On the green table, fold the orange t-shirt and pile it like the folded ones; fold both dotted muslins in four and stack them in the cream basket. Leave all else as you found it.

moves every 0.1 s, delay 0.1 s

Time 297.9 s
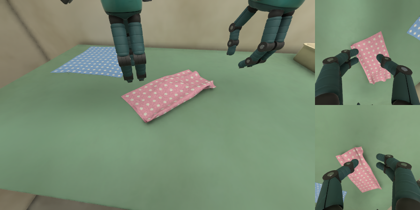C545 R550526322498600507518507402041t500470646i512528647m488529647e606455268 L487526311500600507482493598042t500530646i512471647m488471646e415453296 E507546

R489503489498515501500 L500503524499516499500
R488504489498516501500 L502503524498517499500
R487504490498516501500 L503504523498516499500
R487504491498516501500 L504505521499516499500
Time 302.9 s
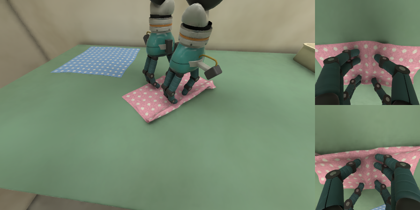C545 R516554318495600506417500444028t500477646i512524646m488521647e582473281 L503554337503600494583501556030t500523645i512475646m488478646e444476298 E507546

Rt500505500i500495500m500494500 Li500503501m500505500
Rt500505500m500494500 Lt500496500i500503501m500505500
Rt500505500i500496501m500494500 Lt500496500i500504501m500505500
Rt500506500i500496501m500494500 Lt500496500m500505500
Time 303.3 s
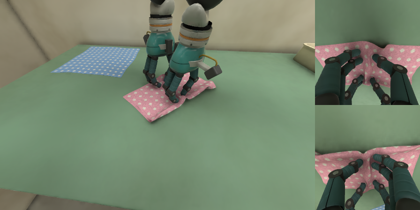C545 R516554318496600506417500444019t500482646i512520646m488516647e582473281 L503554337503600494583501556022t500519645i512476646m488483646e444476298 E507546

Rt500506499i500495500m500494499 Lt500496500i500504500m500505500
Rt500506500i500495500m500493499 Lt500496500i500504500m500505500
Rt500506500i500495500 Lt500496500m500505500
Rt500505500i500495500m500495500 Lt500495500i500503501m500505500
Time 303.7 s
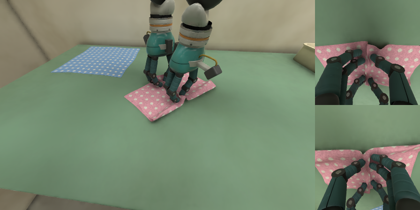C545 R516554319496600506417500444007t500488646i512515646m488509647e582473281 L504554337503600494583501556012t500514645i512481646m488489647e444476298 E507546

Rt500506500i500495500m500495500 Lt500495500i500503501m500505500
Rt500506499i500495500m500494499 Lt500495500i500503501m500505500
Rt500502499i500495500m500493499 Lt500495500i500503501m500505500
R501504500i500495500m500493499 Lt500495500i500504501m500506500
Rt500501499i500494500m500498499 Lt500494500m500506500
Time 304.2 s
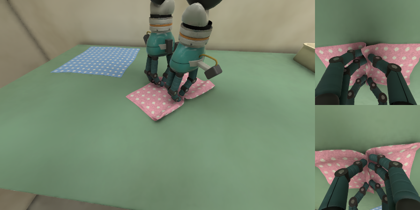C545 R516553319496600506417500444001t500491646i512511647m488507648e582473281 L504554337504600494583501556003t500509646i512484646m488493647e444476298 E507546

Ri500494500 Lt500498499i500505500m500504499
Ri500499500m500497499 Li500506500m500502499
Rt500506498i500498499m500494498 Lm500502498
Rt500509496i500495497m500491497 Lt500498499i500506500
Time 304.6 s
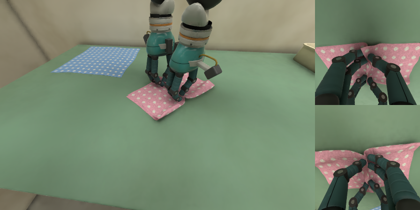C545 R516553319496600506417500444001t500489646i512508647m488506648e582473281 L504554337504600494583500556001t500509646i512488647m488494648e444475298 E507546

Rt500510496m500491496 Lt500497499i500501500m500504499
Lt500494498i500502499m500506498
Rt500509496 Lt500491496i500504498m500509497
Lt500491496i500505498m500509496
Lt500491496
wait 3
R501503500t500513494i500491496m500488495 L499502501t500487494i500507497m500512495
R501502500t500519490i500486494m500483492 L499501501t500481490i500512495m500517492
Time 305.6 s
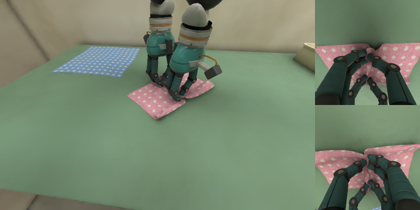C545 R516554319496600506418500443000t500490646i512508646m488505647e582473281 L504554337504600494583500556000t500508646i512492646m488494647e444476298 E507546

Rt500520490 Lt500481489
Ri500486494 Lt500481489m500518491
hold
R501502499
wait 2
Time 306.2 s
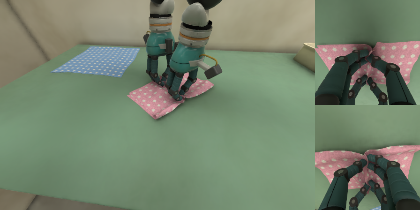C545 R516553319496600506418500443000t500491646i512507646m488505647e582473281 L504554337504600494583500556000t500506645i512494645m488495647e444475298 E507546

R501499499 L500499500
R501496499 L500496500
R500493500 L500492501
R500491500t500519490 L500490500t500482490
R500490500 L500490500
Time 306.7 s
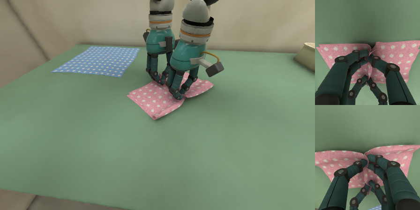C545 R517551318496600506417500444000t500492645i512507646m488504647e582471281 L504551337504600494583500556000t500506645i512495645m488495647e443473298 E507546

R500490500 L500490500
R500490500 L500490500500500500500
R500490500 L500490500
R500490500 L500490500
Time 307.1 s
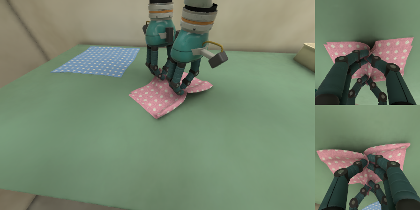C545 R517546319496600506417500444000t500492645i512507646m488504647e583468281 L504546337504600494583500556000t500506645i512495645m488495647e442471299 E507546

R500490500e500491500 L500491500
R500492499 L500492499
R500494500 L500494499
L500498500
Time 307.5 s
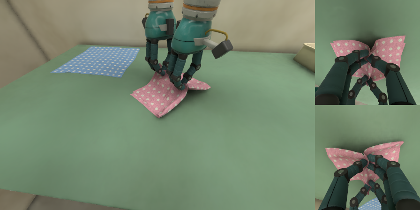C545 R517543318496600506417500443000t500492645i512507646m488504647e583466281 L504543337504600494583500556000t500506645i512495645m488495647e442469299 E507546

hold
R500500500
hold
hold
R500499500 L500499500
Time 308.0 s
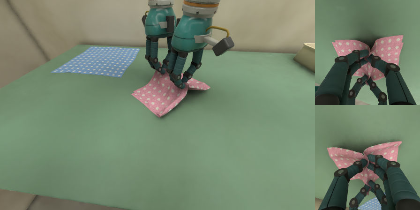C545 R517542319496600506417500444000t500492645i512507646m488504647e583465281 L504542337504600494583500556000t500506645i512495645m488495647e442469299 E507546

R500497500 L500497500
R500494500 L499494500
R500492500 L499492500
R500491500 L500491500
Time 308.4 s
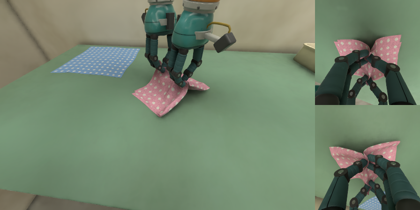C545 R517540319496600506417500444000t500492645i512507646m488504647e583464281 L503540337504600494583500556000t500506645i512495645m488495647e441468299 E507546

R500490499 L500489500
R501488499 L500487500
R500486500 L500486500
R500485500 L500486500
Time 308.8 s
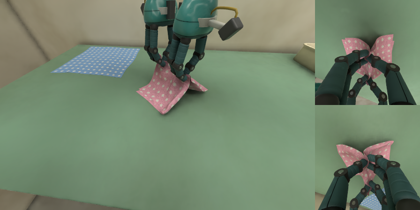C545 R517535318496600506417500444000t500492645i512507646m488504647e584462280 L504535337504600494583500556000t500506645i512495645m488495647e440465299 E507546

R500485500 L500485500
R500485500 L500485500
R500485500 L500486500
R500486500 L500486500
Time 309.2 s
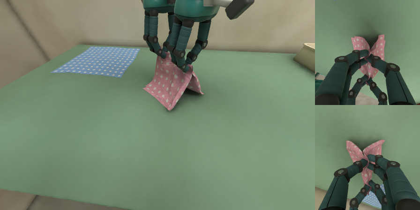C545 R517528318496600506417500443000t500492645i512507646m488504647e585457280 L504528337504600494583500556000t500506645i512495645m488495647e440461299 E507546

R500486500 L500486500
R500486500 L500486500
R500486500 L500486500
R500487500 L500487500
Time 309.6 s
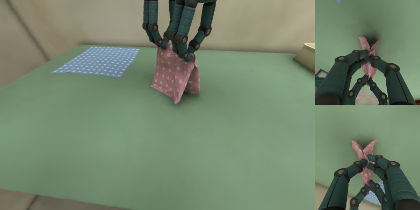C545 R517522318496600506418500443000t500492645i512507646m488504647e585455280 L504522337504600494583500556000t500506645i512495645m488495647e440459299 E507546

R500487500 L500487500
R501487500500499500500 L500487500500498500500
R503486501500497499500 L500486500501497499500
R505486501500495498500 L501486499501495499500
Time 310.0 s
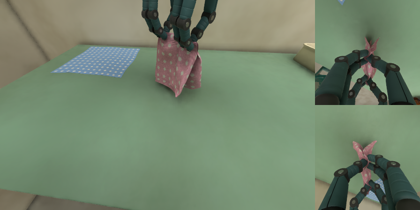C545 R517515319496600506419501442000t500492645i512507646m488504647e585451280 L504516337505600495581499558000t500506645i512495645m488495647e439455299 E507546

R506486501501493498500 L502486498501493499500
R508487502502491498500 L502487497501491498500
R509487502502490498500 L502487497502490498500
R509487503502489498500 L502487497502488498500
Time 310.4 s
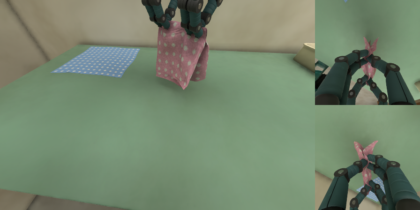C545 R521510319499600508427505432000t500492645i512507646m488504647e587448278 L505510336508600498573496568000t500506645i512495645m488495647e436451299 E507546

R509488503502488498500 L502488497502488497500
R508489504503488497500 L502489497503488497500
R507491504503488497500 L501491496503488498500
R505492504503489498500 L499492497503489498500e492490498
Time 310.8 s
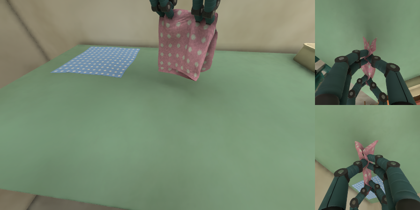C545 R524505321500599512441510420000t500492645i512506646m488504647e589445277 L506505335511599504559490580000t500506645i512495645m488495647e433448298 E507546

R504493504503490498500 L499493498502490498500
R503493505503490498500 L498493498502490498500
R502494506503490498500 L497495498503490498500
R502495506503491499500 L497495499504490498500
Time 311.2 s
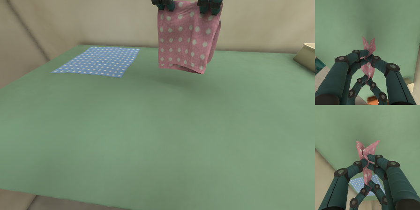C545 R525502323501599517454515413000t500492645i512506646m488504647e590443276 L505502334513599510546485588000t500506645i512495645m488495647e429445298 E507546

R501495506503491499500 L497495499503490499500
R500495507503490498500 L497495499503490499500
R500495508504490498500 L497496500504490499500
R499496508504490499500 L496496501504490499500
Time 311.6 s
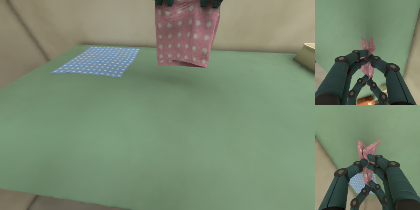C545 R526500326501598521466520408000t500492645i512506646m488504647e590443276 L504500334514598516533480592000t500506645i512494645m488495647e427443297 E507546

R499497507504490499500 L496497500504490499500
R499498507504491499500 L497498500503491499500
R499498506504493499500 L497498500503492499500
R498499505503494500500 L497499501503493499500
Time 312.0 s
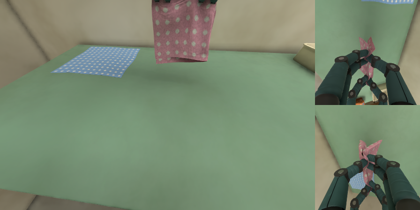C545 R525499330499596527480527406000t500492645i512506646m488504647e591443276 L502498334512596525518474595000t500506645i512494645m488495647e425441296 E507546

R498499505502494500500 L497500500502494499500
R499500504502496500500 L497500500502496500500
R499500503501497500500 L498500501501497500500
L499500500
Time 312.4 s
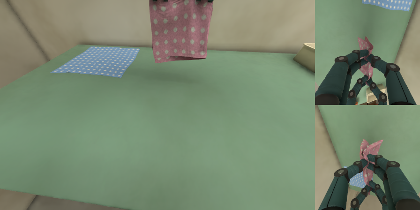C545 R524498332497595530487529405000t500492645i512506646m488504647e591443276 L501498334511595528511471595000t500506645i512494645m488495647e424441296 E507546

hold
hold
hold
hold
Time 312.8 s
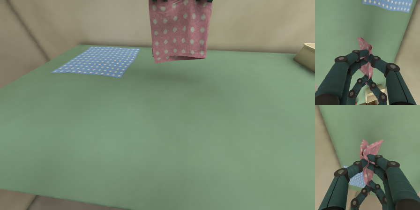C545 R524498332496595530487529405000t500492645i512506646m488504647e591443276 L501498334511595528511471595000t500506645i512494645m488495647e424441296 E507546

hold
hold
hold
hold
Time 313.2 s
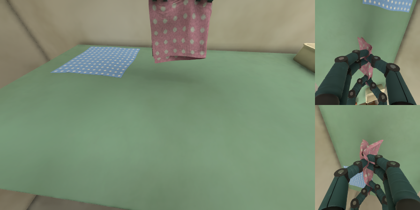C545 R524498332496595530487529405000t500492645i512506646m488504647e591443276 L501498334511595528511471595000t500506645i512494645m488495647e424441296 E507546

hold
hold
hold
hold
hold
